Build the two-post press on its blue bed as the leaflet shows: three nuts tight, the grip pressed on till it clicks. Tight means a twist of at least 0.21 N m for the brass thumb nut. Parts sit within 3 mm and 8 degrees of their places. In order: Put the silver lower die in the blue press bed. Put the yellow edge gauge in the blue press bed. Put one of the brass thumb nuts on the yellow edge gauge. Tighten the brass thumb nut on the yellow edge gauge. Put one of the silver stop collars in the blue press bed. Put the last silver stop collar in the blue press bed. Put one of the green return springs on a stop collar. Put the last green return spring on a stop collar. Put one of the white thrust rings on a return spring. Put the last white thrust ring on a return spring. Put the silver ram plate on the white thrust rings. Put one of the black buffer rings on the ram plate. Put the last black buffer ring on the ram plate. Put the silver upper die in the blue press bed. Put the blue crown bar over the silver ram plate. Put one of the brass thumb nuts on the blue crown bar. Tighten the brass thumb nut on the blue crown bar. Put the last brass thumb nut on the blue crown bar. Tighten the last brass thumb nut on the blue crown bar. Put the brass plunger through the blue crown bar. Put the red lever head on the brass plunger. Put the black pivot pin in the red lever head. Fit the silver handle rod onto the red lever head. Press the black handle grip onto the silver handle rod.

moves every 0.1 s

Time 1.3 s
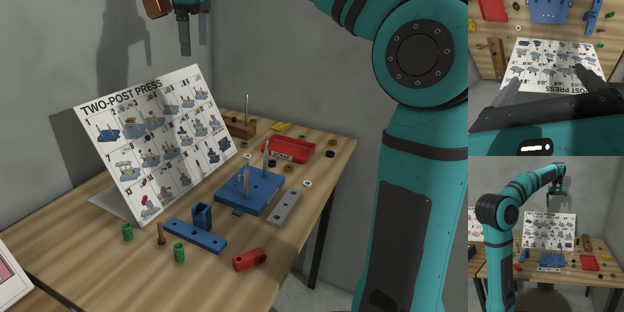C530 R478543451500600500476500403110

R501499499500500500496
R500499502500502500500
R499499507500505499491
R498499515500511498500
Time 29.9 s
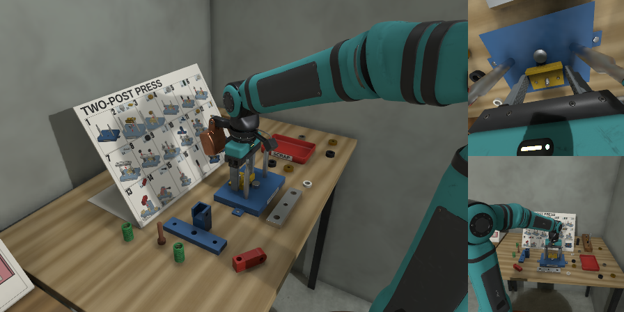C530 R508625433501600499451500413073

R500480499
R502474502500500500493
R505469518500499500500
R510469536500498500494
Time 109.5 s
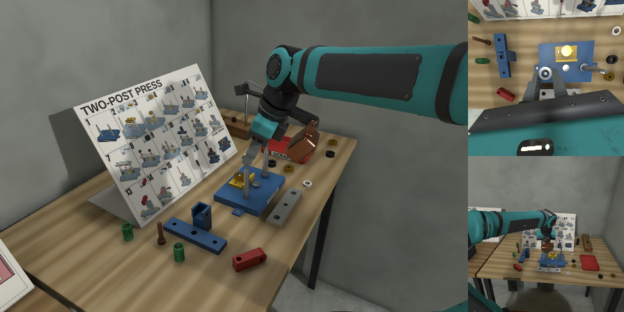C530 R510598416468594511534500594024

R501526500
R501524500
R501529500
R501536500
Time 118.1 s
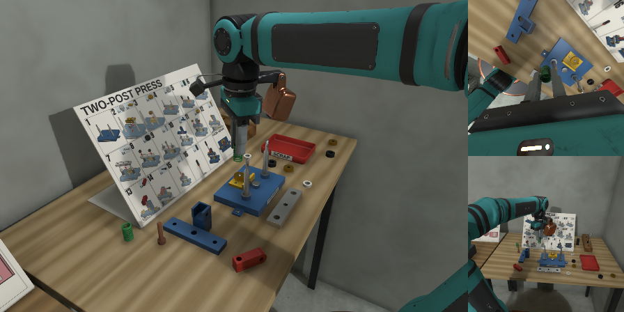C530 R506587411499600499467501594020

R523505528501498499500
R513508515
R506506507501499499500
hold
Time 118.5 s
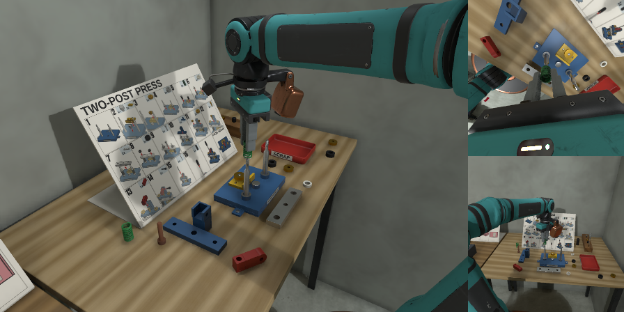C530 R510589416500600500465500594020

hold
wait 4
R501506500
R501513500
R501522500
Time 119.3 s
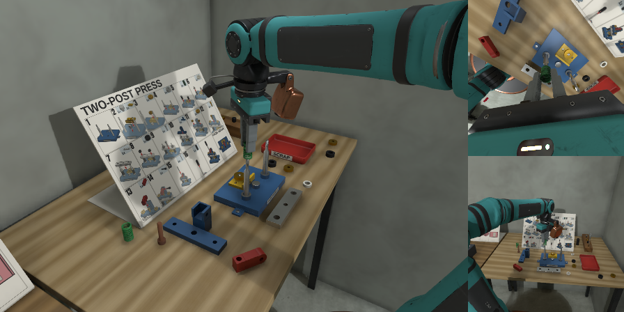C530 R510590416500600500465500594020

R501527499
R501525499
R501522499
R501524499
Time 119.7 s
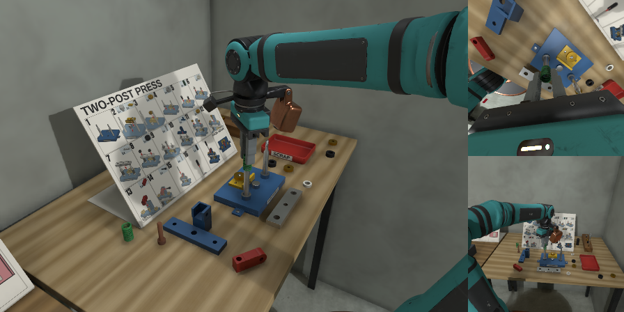C530 R510598416500600500465500594020

R501530499
R501538499
R500540500
R500534500
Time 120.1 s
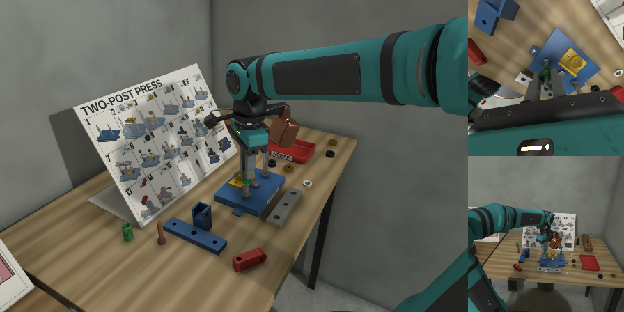C530 R510609416500600500465500594020

R501525500
R501514499
hold
hold
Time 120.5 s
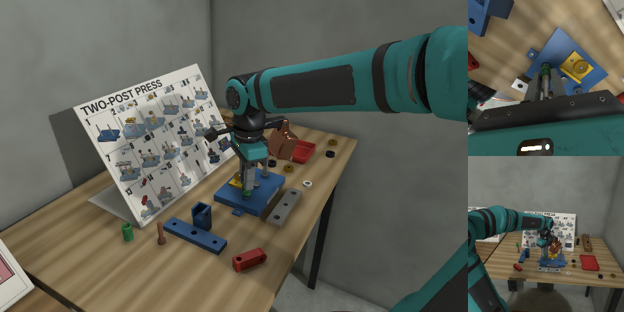C530 R510616416500600500465500594020

hold
hold
R501500500500500500515
R501500500500500500511
hold
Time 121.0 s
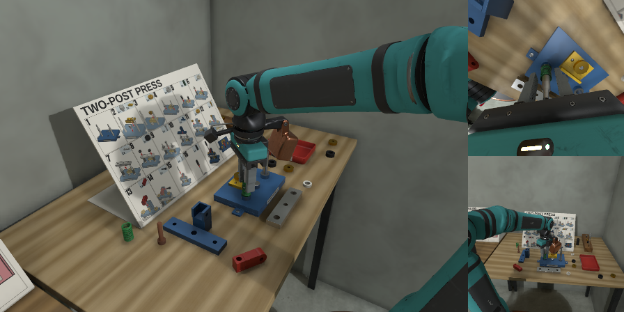C530 R510616416500600500465500594034

hold
hold
hold
R500490499
R500480499
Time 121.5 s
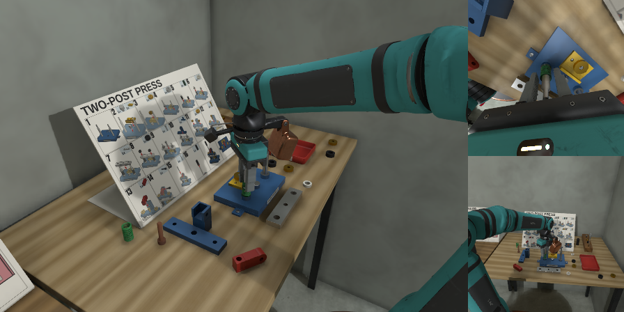C530 R510615416500600500465500594031

R500465499
R501454499
R501445500
R498443498500500500505
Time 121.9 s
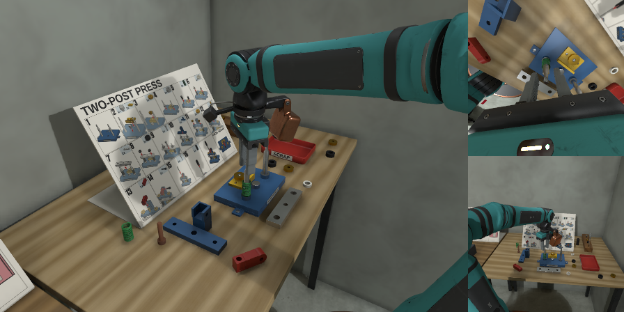C530 R510602416500600500465500594031

R484453491500499500500
R466467483
R451485475500498500500
R443498472499497501500
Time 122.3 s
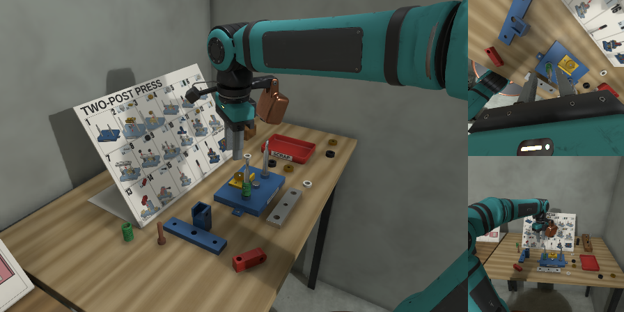C530 R499591411501600501464500593036

R441507470499497501500
R440512470499497501500
R440515470500498501505
R440517470500498501500
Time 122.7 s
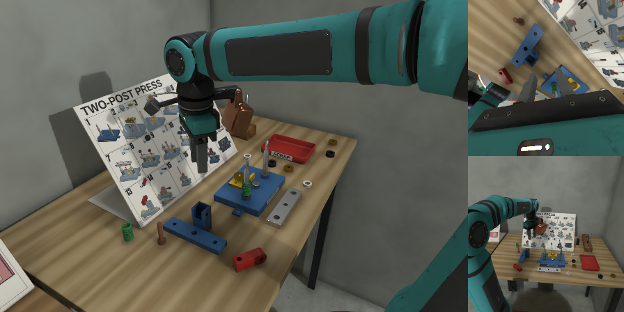C530 R481595402501600500461500592041

R441519470500497501500
R441521470499497501497
R442524470499497501500
R442526471
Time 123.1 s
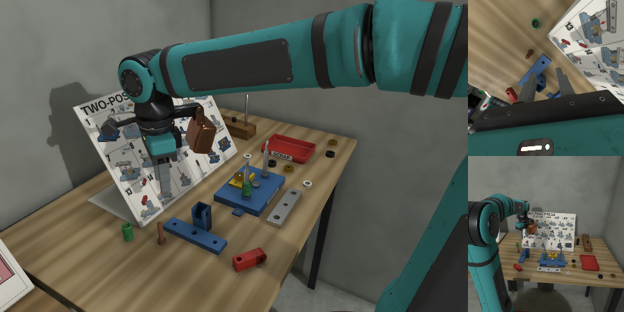C530 R464601395500600500459500591038

R445529472500498501500
R449532474500498501500
R461533479
R474531486499498500500
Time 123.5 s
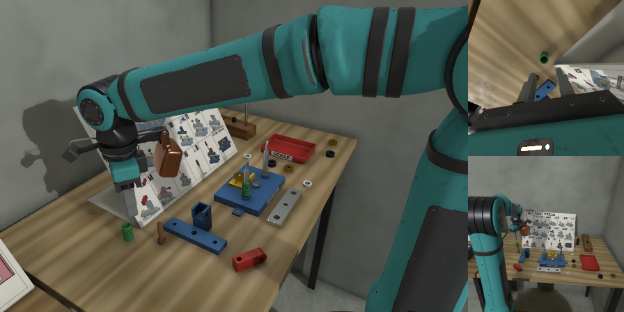C530 R447612386500600501457500590038

R487521493
hold
R499503499500500501500
hold
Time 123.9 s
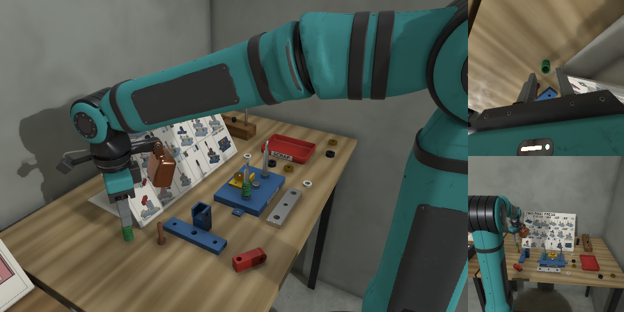C530 R444616385500600500456500590038

R501500499
hold
hold
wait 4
R500509500
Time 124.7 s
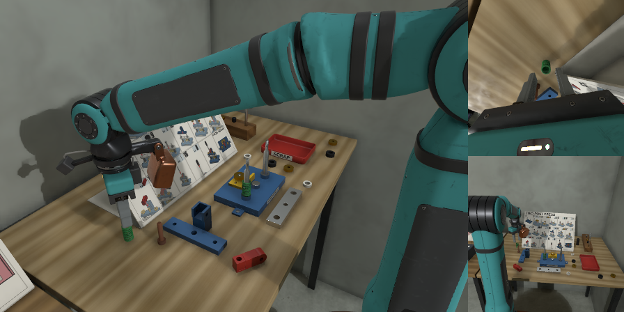C530 R444616385500600500456500590038

R500518500
R500524500
R500522499
R501514499
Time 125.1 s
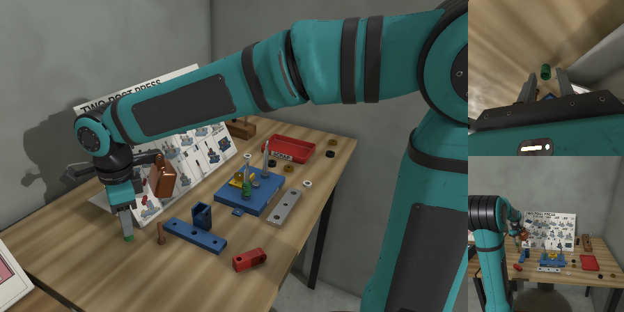C530 R444623385500600500456500590038

R501507499
hold
R501500500500500500462
hold
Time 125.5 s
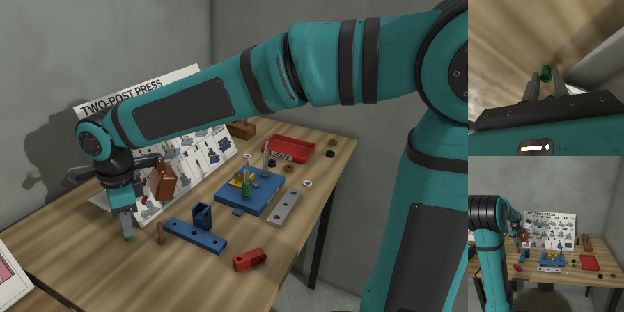C530 R444624385500600500456500590026

hold
hold
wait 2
R501490499
R501480499
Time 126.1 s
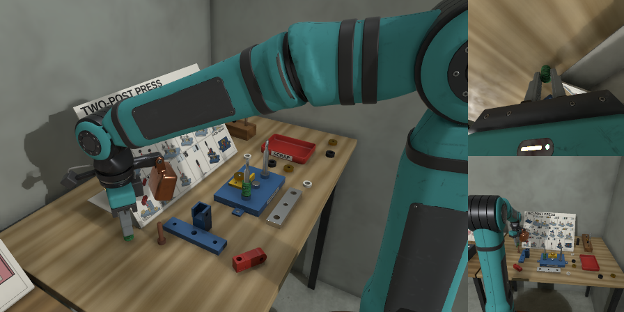C530 R444623385500600500456500590019

R501467499
R500460500
R500462500
R500469500
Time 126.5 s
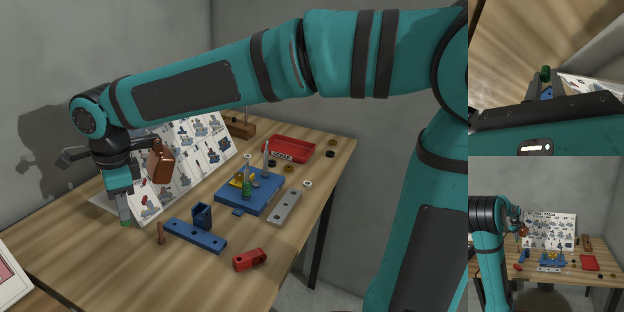C530 R444612385500600500456500590019

R501480500
hold
hold
hold
hold
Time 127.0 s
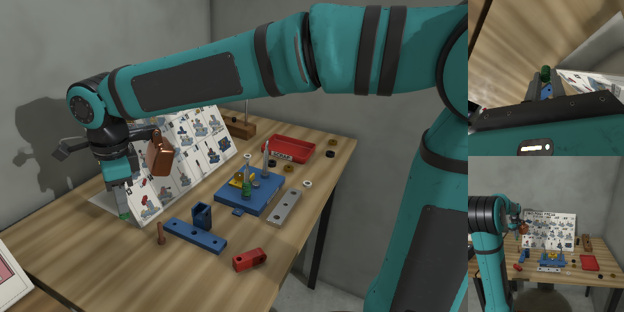C530 R444609385500600500456500590019

R509495505
R519490512
R534484523
R545479531
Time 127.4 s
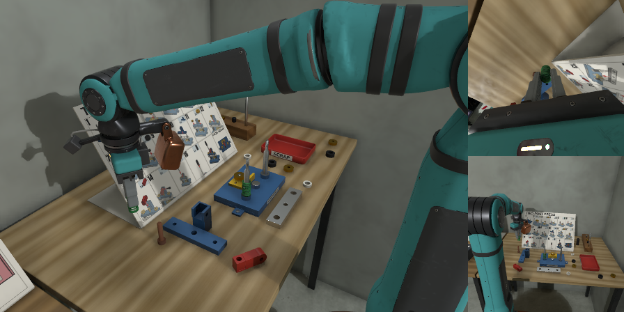C530 R449607388500600500456500590019

R552478536
R556477538
R558478539
R558479540
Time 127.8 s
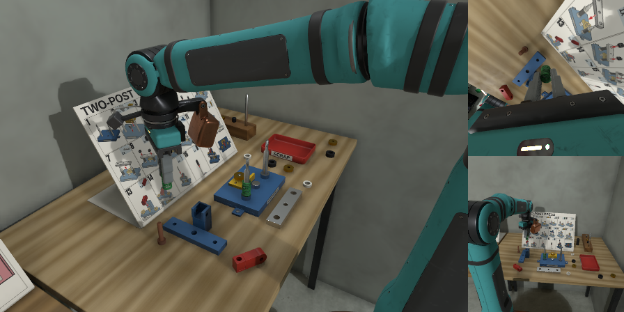C530 R467599401499600499456500590019

R559480540501499499500
R559481540
R559481540501498499500
R559482541501498499500
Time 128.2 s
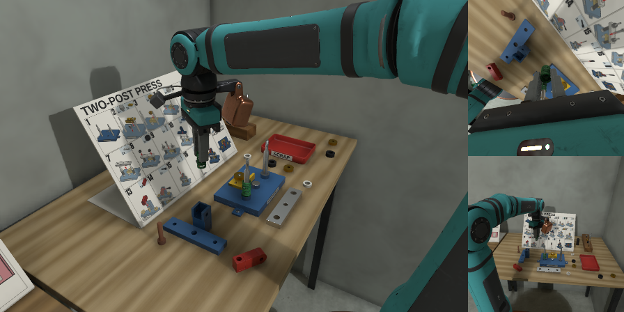C530 R483594412499600499455500589019

R559482541501497499500
R560483541501497499500
R560484541501497499500
R560486541
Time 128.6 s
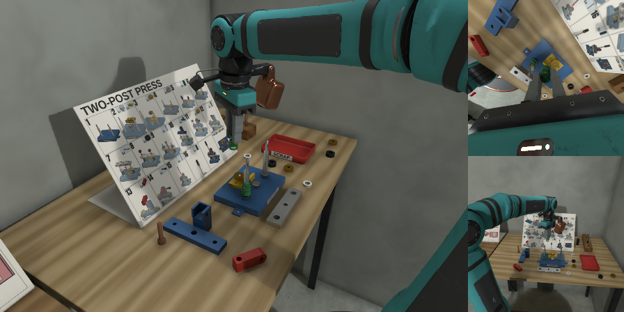C530 R504588426499600500452500588019

R559489541500498499500
R557492539500497499500
R546501531
R533508522
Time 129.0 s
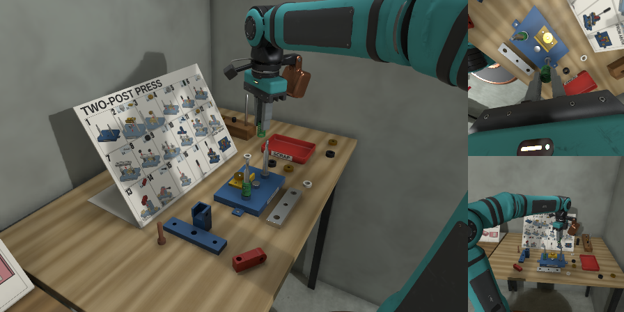C530 R520587438500600499450501587019

R519510512
hold
hold
hold
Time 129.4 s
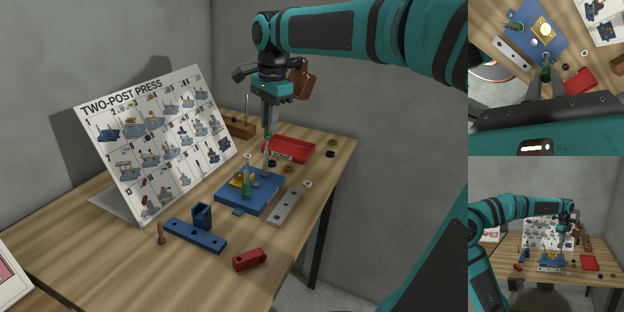C530 R524589440500600500450501586019

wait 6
R500498498
hold
hold
hold
R501499499
hold
hold
hold
hold
hold
R501506499
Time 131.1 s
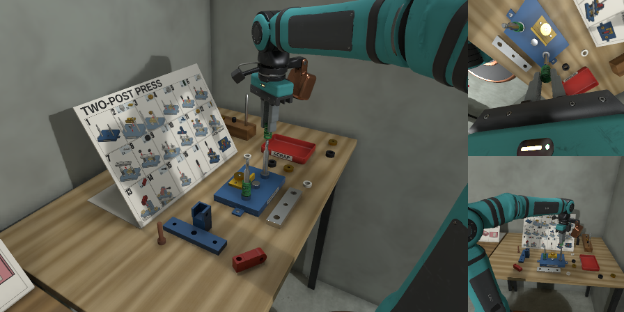C530 R524589440500600500450501586019

R501513499500500501500
R500522499
R500526499
R501525499
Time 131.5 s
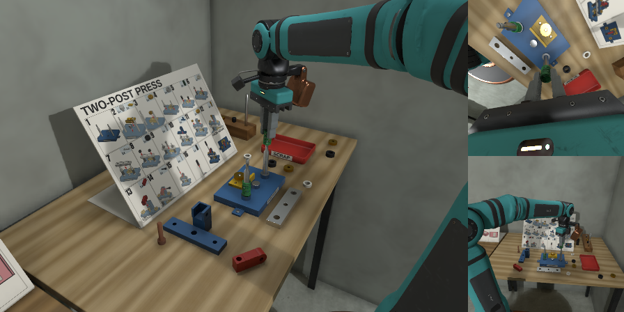C530 R524595440500600499450500586019

R501522499
R501525499
R501531499
R501537499
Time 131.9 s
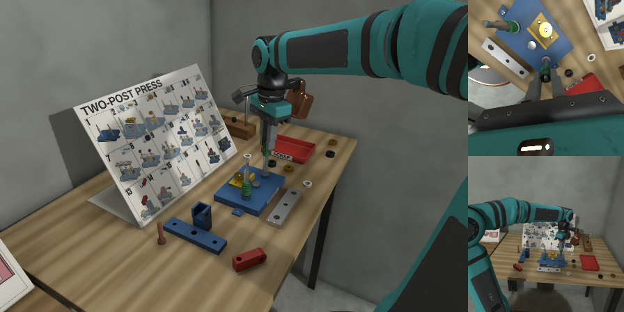C530 R524602440500600500450500586019

R501539499
R501533499
R500525499
R500514499
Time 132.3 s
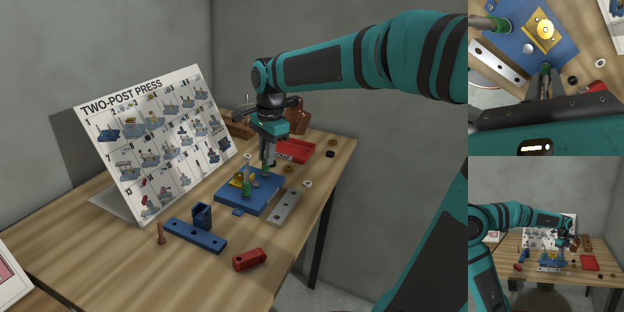C530 R524614440500600499450500586019

hold
R501501499
hold
hold
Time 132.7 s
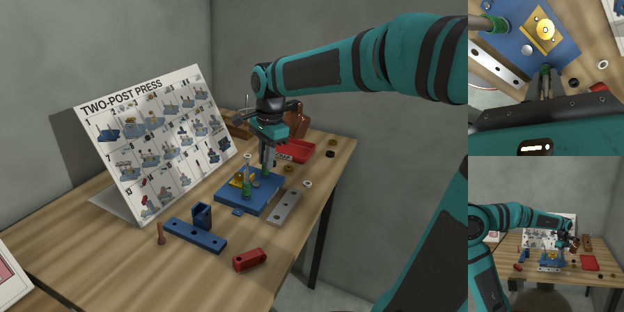C530 R524616440500600500450500586019

R501499499500500500514
R501499499500500500512
hold
hold
R500499499
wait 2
R501491499
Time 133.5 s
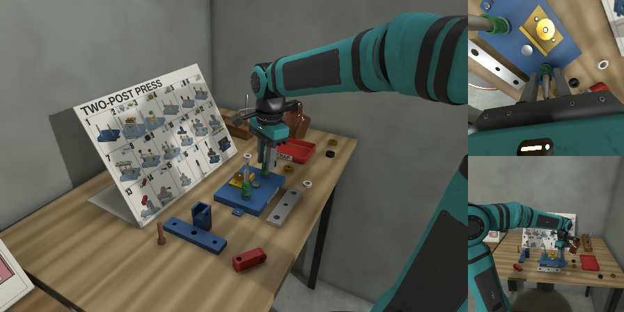C530 R524616440500600499450500586031

R501481499
R501466499
R501454499
R501445499
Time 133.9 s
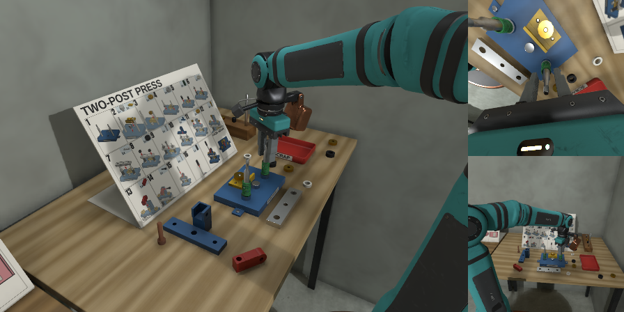C530 R524610440500600500450500586031

R500444502500500500505
R494460518500498500500
R488481535500497500505
R484506550500496500500
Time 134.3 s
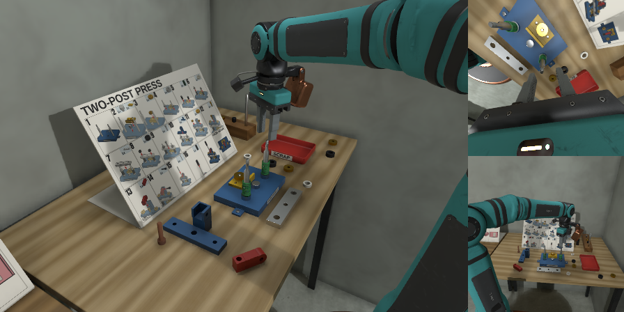C530 R523595442500600500449500586040

R482525556500496500500
R483537554500496500500
R484544551500496500500
R485549546501496500500
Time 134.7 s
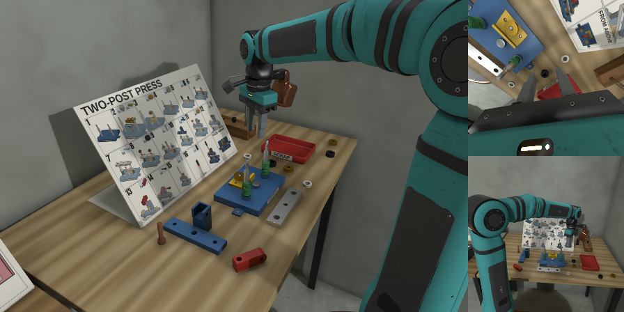C530 R517604461500600499445501583040

R487552541501496500500
R491548530
R494540519501498500500
R497525509
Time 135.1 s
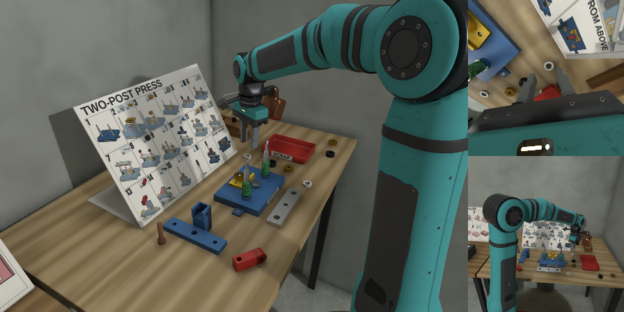C530 R513620473500600499442501581040

R499513502
R500504500
hold
hold
hold
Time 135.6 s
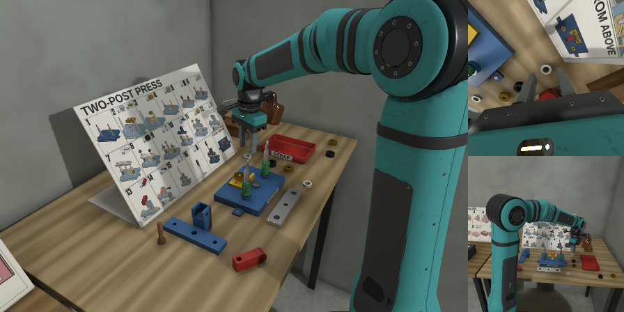C530 R513623474500600500441500581040

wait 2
R501507499
R500515499
R500520499
R500518499
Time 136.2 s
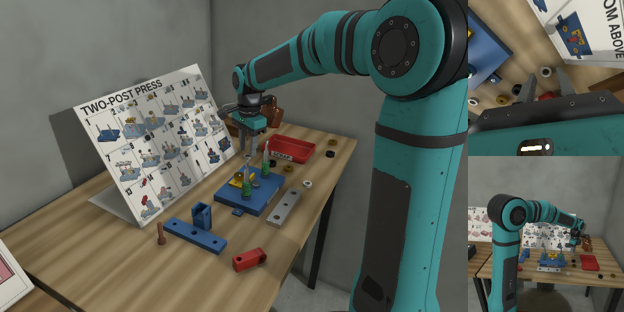C530 R513626474500600500441500581040

R501512499
hold
hold
R501499499500500500460
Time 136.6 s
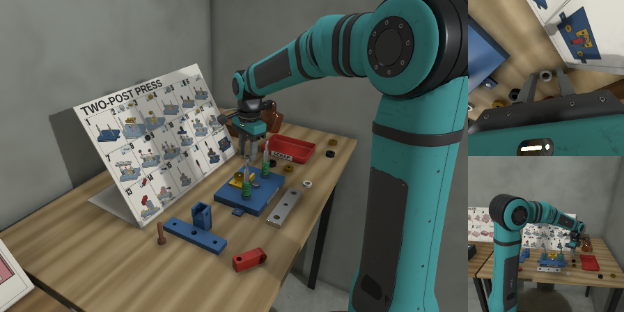C530 R513630474500600500441500581040

hold
hold
hold
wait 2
R500490499
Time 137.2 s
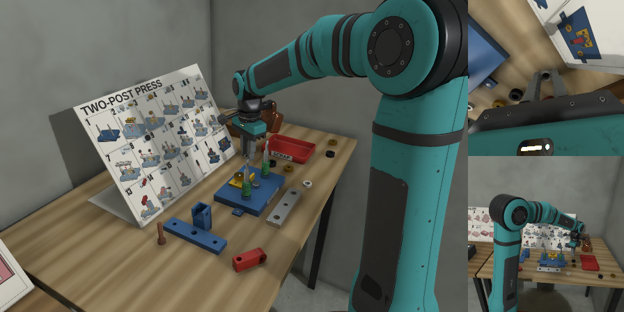C530 R513630474500600500441500581022

R500480499
R500467499
R501460499
R501461499
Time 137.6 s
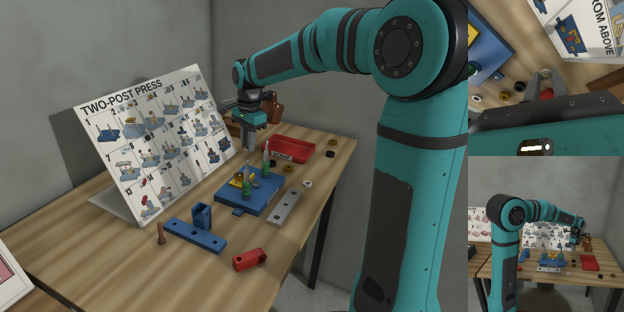C530 R513621474500600500441500581022

R501468499
R500480499
hold
hold
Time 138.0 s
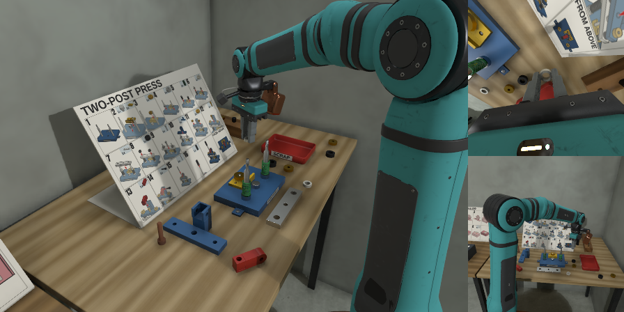C530 R513615474500600500441500581022

hold
hold
R504491491
R507483481
R512471467
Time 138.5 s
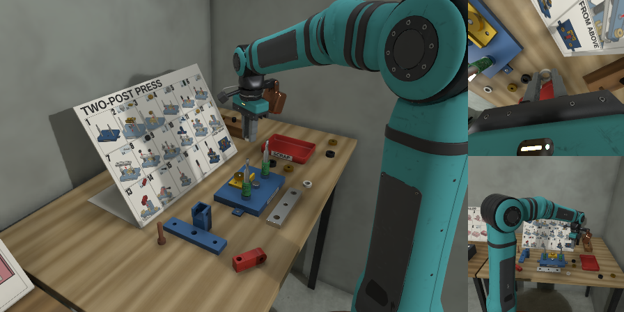C530 R514612471500600500441500581022

R515463455
R517459448500498500500
R518457444500496500500
R519459443500495500500
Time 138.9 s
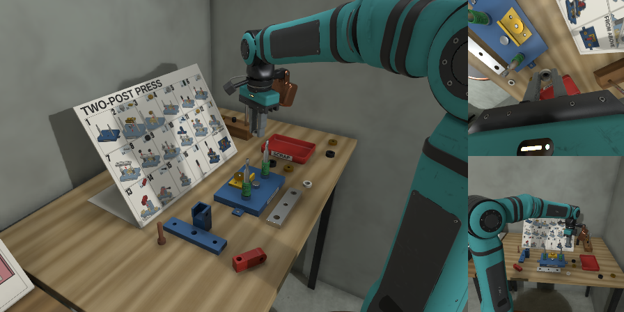C530 R518601457500600501440500580022

R519464444499494500500
R516480453499495500500
R512496466
R507505481
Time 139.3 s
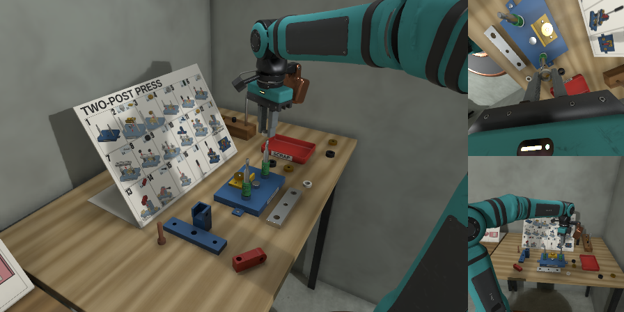C530 R523594441500600500436500577022

R504505491500499500500
hold
hold
hold
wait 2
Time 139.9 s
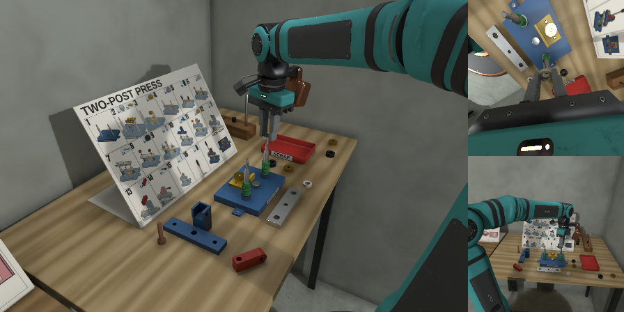C530 R524595440500600500435500576022

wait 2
R500507499
R500516499
R500525499
R500528499
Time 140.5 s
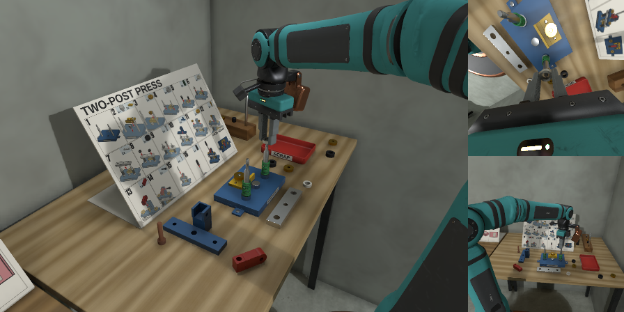C530 R524599440500600500435500576022

R500528500
R501527499
R501525499
R501522499
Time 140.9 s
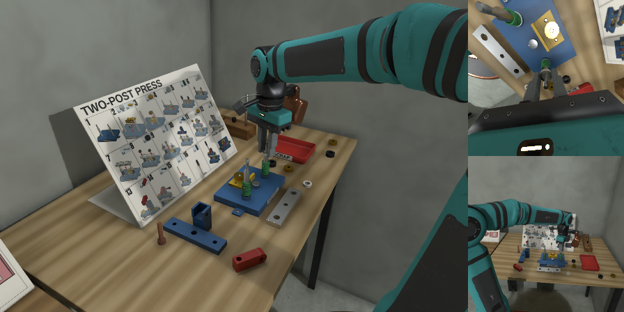C530 R523608440500600500435500576022

R501515499
hold
R501502499
hold
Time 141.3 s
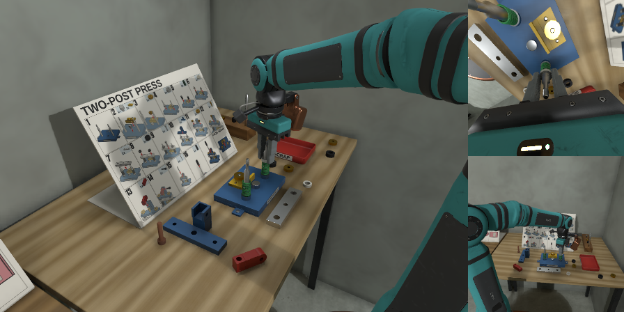C530 R524612440500600500435500576022

hold
R500499499500500500514
R500499499500500500510
hold
